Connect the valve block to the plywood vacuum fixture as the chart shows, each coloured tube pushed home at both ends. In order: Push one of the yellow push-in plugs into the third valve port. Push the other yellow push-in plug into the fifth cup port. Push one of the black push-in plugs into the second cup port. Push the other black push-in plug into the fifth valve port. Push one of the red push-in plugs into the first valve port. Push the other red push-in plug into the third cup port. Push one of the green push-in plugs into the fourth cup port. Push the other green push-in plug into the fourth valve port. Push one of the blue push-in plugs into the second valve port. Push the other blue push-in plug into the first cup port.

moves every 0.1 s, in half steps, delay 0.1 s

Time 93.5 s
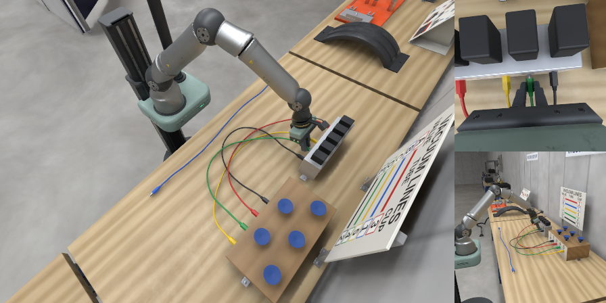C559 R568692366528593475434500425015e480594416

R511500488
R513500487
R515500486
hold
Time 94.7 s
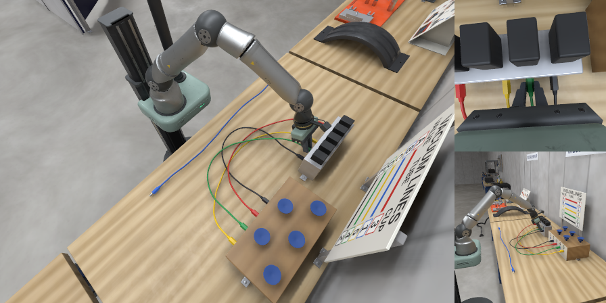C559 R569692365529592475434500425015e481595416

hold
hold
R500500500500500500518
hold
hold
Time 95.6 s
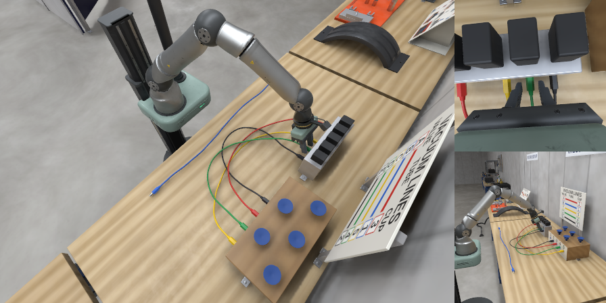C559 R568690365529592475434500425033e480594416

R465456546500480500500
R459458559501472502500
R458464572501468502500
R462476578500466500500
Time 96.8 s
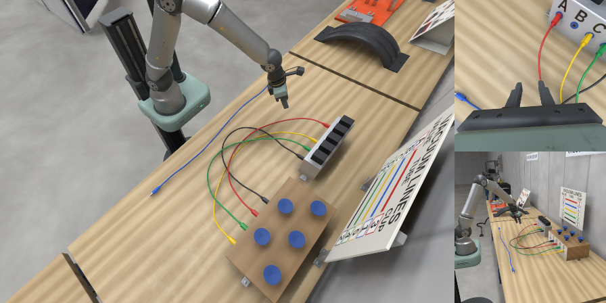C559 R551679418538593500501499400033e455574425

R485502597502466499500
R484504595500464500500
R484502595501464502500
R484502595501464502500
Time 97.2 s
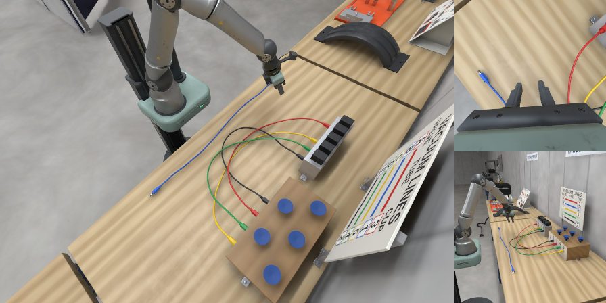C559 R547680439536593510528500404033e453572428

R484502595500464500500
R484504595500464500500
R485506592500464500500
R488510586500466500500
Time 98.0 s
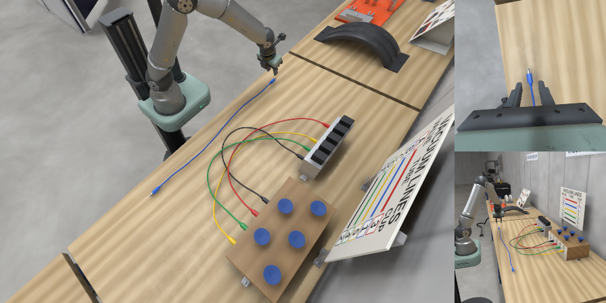C559 R543686474526593527571500430033e461576430

R509524511500490500500
R505512504
hold
hold
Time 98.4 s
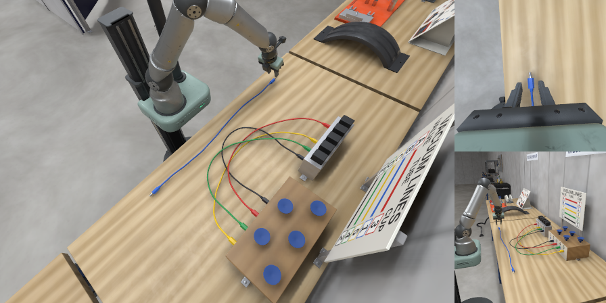C559 R545691476525593528575500434033e467580429

hold
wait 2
R500516500
R500532500
R502546499
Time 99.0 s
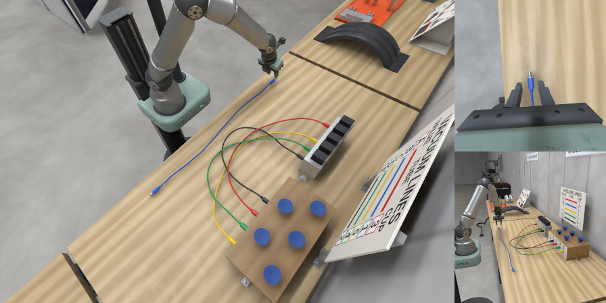C559 R545693476525593528575500434033e468580429

R502552499
R500542500
R498524501
R500510500
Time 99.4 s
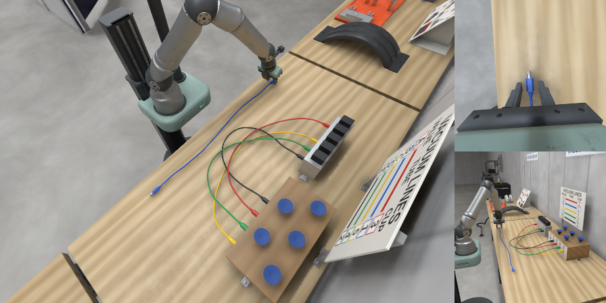C559 R545703476525593528575500434033e473585429

hold
hold
R500500500500500500466
hold
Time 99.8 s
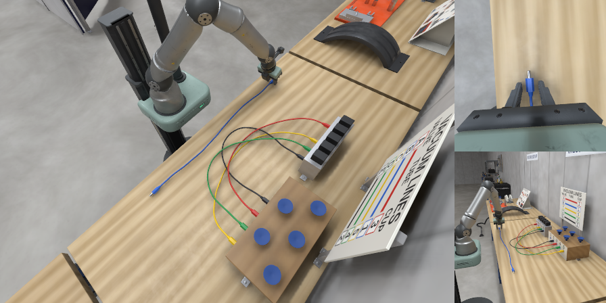C559 R545704476525593528575500434033e474585429

hold
hold
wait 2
R501486497500502500500
R501472494500504500500
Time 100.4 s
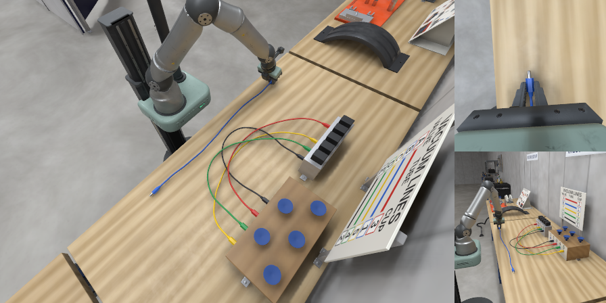C559 R545703476525593528575500434015e474585429

R506454484500512500500
R513440473500522500500
R515438460500532500500
R519448448500536500500
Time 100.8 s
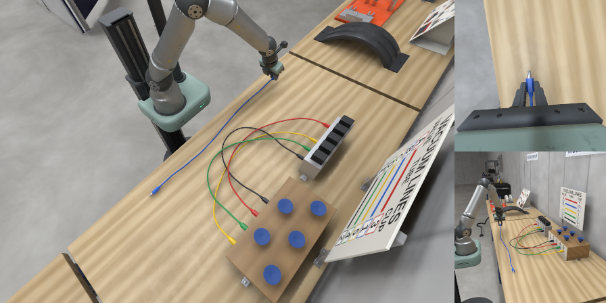C559 R547692471528593525566500425015e468580430

R524468437500536500500
R528484428500538500500
R529494422500538500500
R528498421500538500500
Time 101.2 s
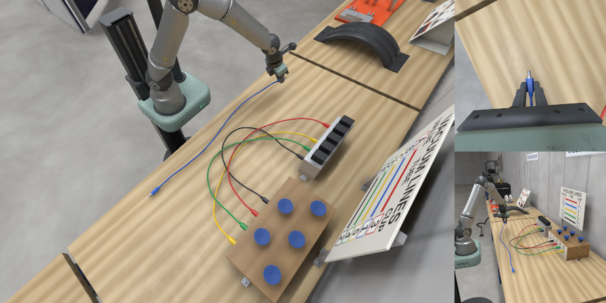C559 R553686457534593516542500409015e462577431

R530500420498538501500
R530500420498538501500
R530500420500538500500
R530500420499538498500
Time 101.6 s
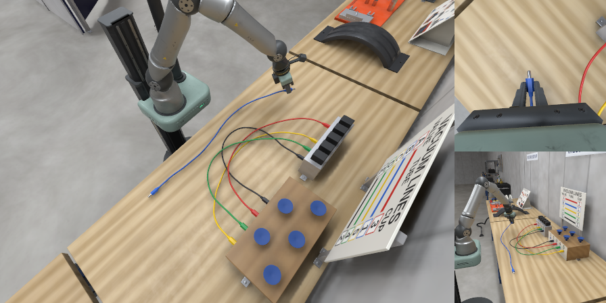C559 R559686439537593505514500401015e464578432

R527500419499538498500
R527500419500538500500
R527500419500538500500
R529500418498538501500
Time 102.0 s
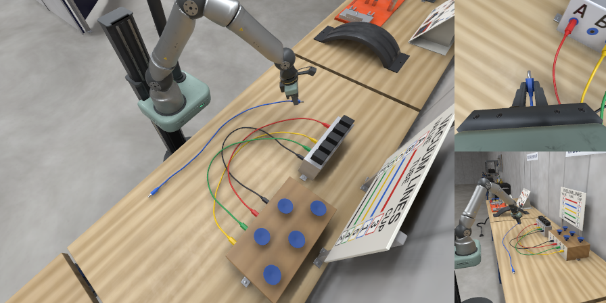C559 R566686421537593495484501401015e468580431

R527500419498538501500
R528502421499538498500
R527504424499538498500
R529510427500536500500
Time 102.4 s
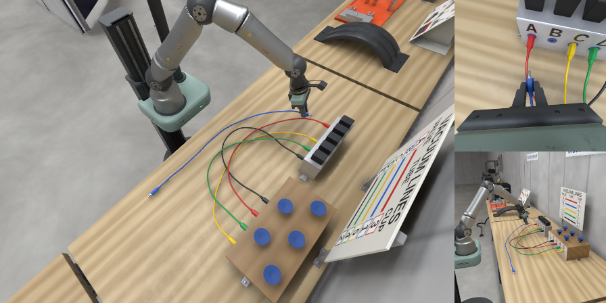C559 R572686403534593484456500410016e475585431

R533520436500532500500
R532526446499528498500
R526522462499520498500
R520514476500510500500
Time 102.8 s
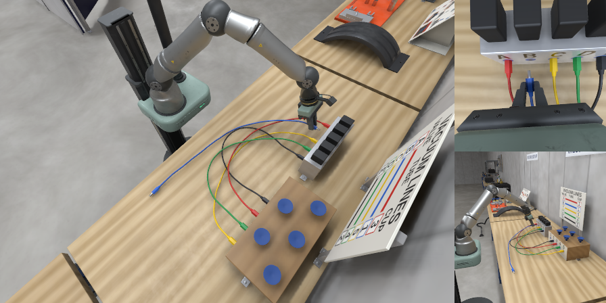C559 R579690390529593476436500423016e484594430

R511506488500504500500
R504502495
hold
R502500499
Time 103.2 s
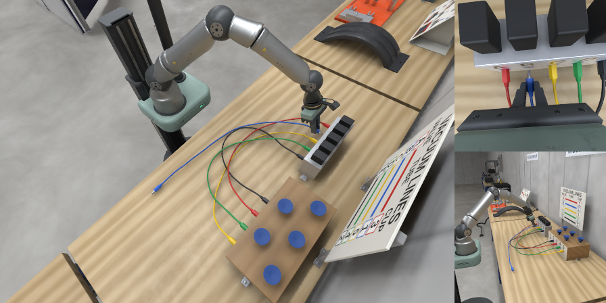C559 R581692387528593475434500425016e487598429

hold
hold
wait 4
R502500499
R504500495500502500500
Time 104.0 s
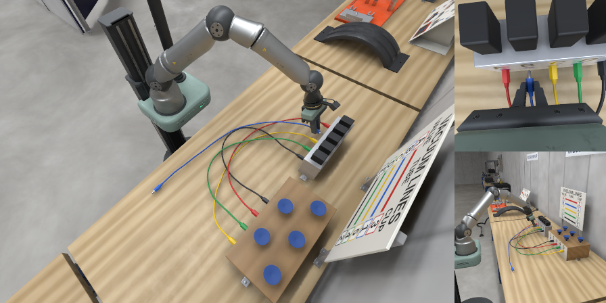C559 R581692387528593475434500425016e487598429

R506500494
R507500493
R509500492
R509502492
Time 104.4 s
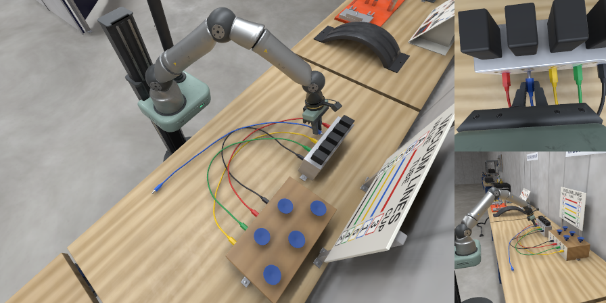C559 R583692385528593475433500425016e489600428

R507500493
R509502492
R512502490499500498500
R511502491
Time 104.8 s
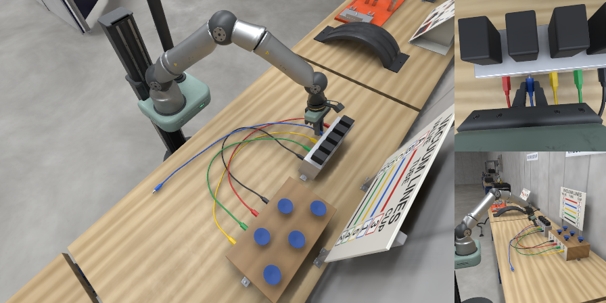C559 R584692384528593475433500426016e490601427

R512502490
R515502486
hold
R509502492
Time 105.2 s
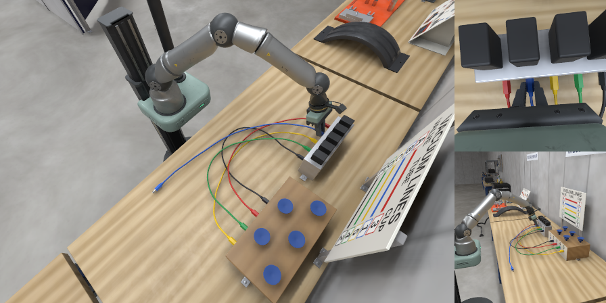C559 R585692383528593475433500425016e491603426

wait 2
R503502498
R498502501
R497502502
hold
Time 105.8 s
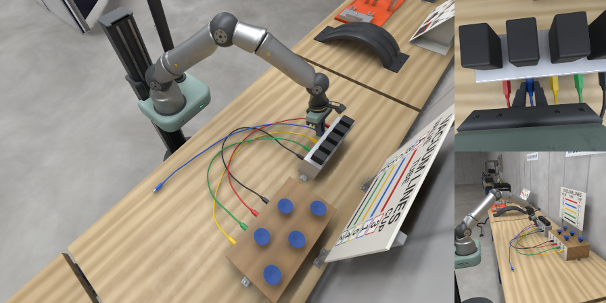C559 R585692383529593475433500425015e490602426

R497500502
hold
R500500500500500500500
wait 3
R500500500500500500518
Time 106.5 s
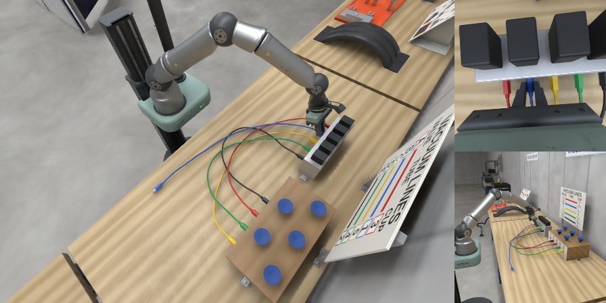C559 R585692383529592475434500425015e490602426

hold
hold
hold
hold
R495494503
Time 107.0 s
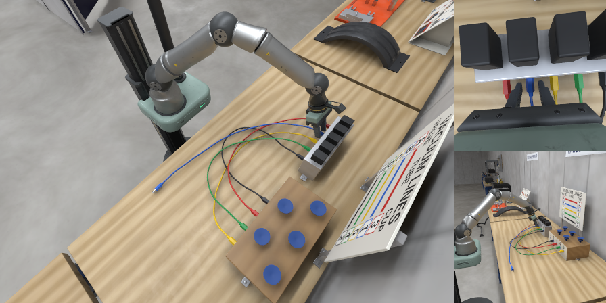C559 R585692383529592475434500425033e490602426

R490486506500502500500
R474468514498506501500
R455454522499510503500
R432450527500518500500
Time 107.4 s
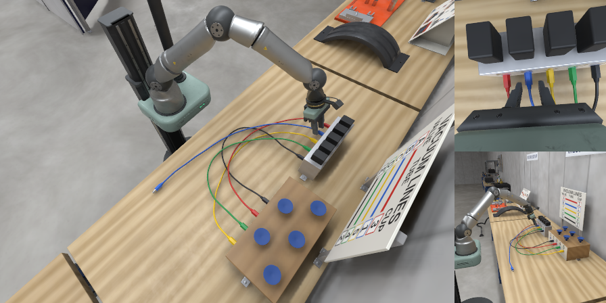C559 R579685387527592473430500428033e485595430

R415458523500524500500
R405472508501526502500
R399486486501526502500
R395496472501528502500
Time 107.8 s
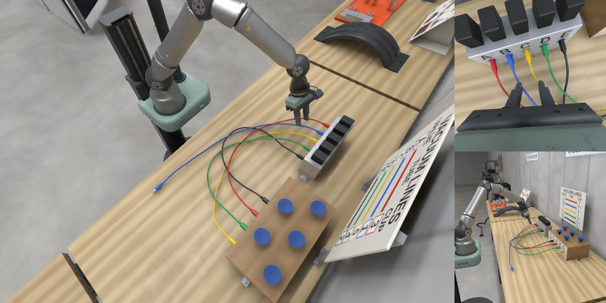C559 R562679389523592469420500441033e475585436

R393498466500528500500
R393502461500526500500
R393502459501526502500
R394502460499528503500
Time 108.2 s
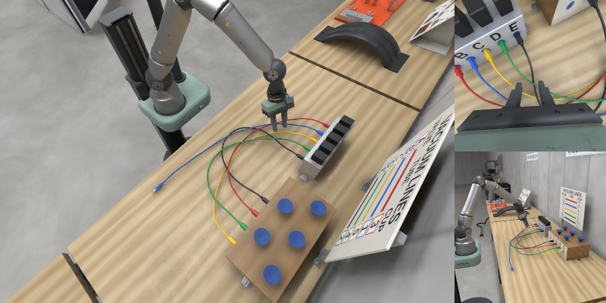C559 R538679381517592466409501458033e463577438

R394502463499528503500
R393502461501528502500
R393502461500528500500
R393502461500526500500
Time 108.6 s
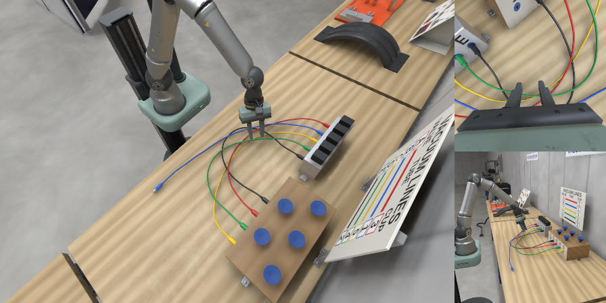C559 R514679372508593463402500479033e452571437

R394502463501526502500
R394502460501528502500
R394502463498528501500
R393502461498526501500
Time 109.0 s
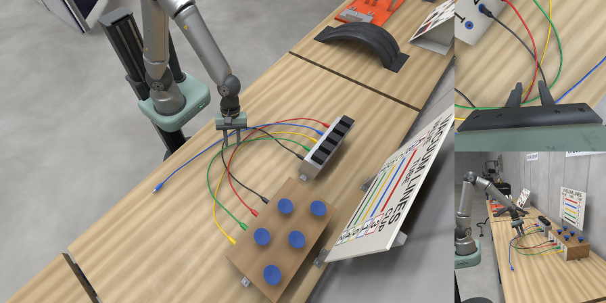C559 R487680362500593462400500502033e440567435

R394502463500526500500
R394502463501528502500
R394500463501528502500
R393502461498526501500
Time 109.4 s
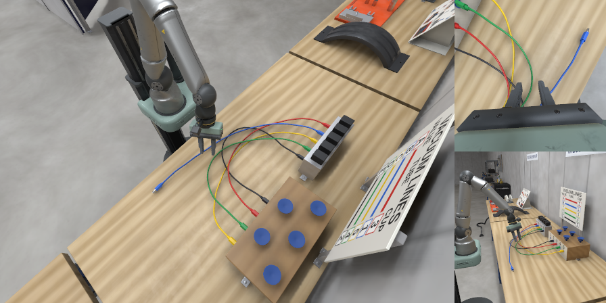C559 R466680355493593463402500520033e434566433

R394502463498526501500
R394502463501526502500
R394502463500528500500
R395502462500528500500
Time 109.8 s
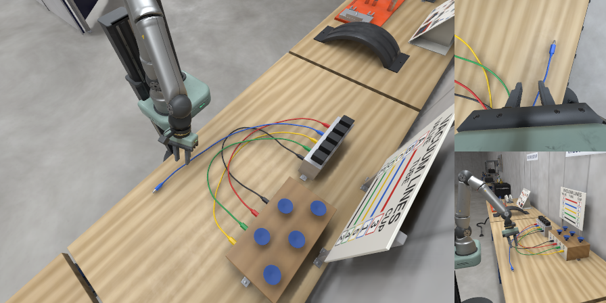C559 R443681346485593466408500539033e429565430

R399504464501526502500
R416514461498524501500
R435528461498522501500
R459538462501518502500
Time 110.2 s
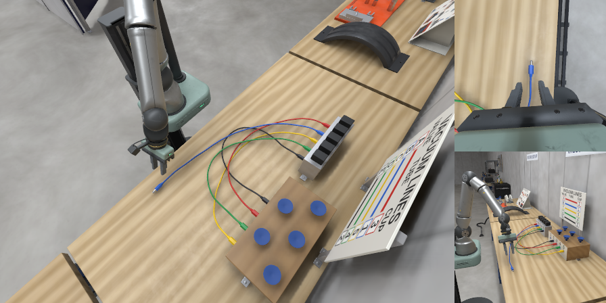C559 R422683338479593469418500557033e432567424

R478540465500512500500
R489532476500508500500
R495518489500504500500
R500506496
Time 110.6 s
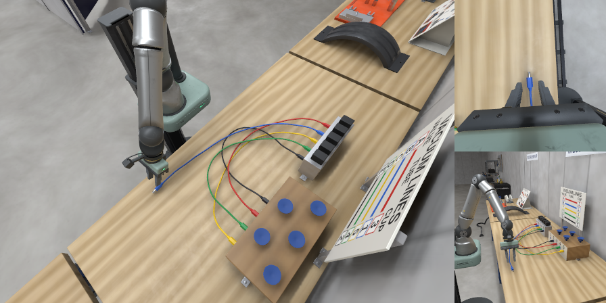C559 R418691332476593472423499564033e441572412

hold
hold
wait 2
R500516500
R502532499
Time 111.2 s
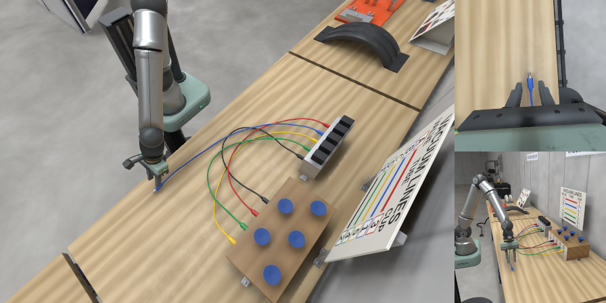C559 R418691331476593472423500564033e442572411

R502546499
R502552499
R500540500
R500524500
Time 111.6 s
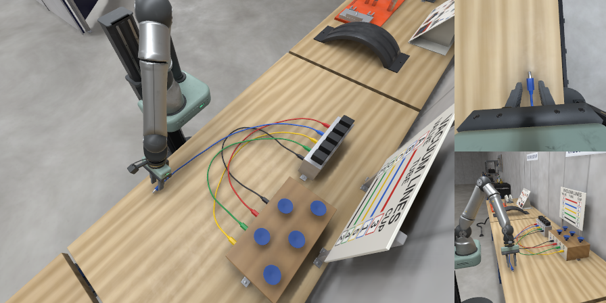C559 R418700331476593472423500564033e445576404

R500510500
hold
hold
R500500500498500501466
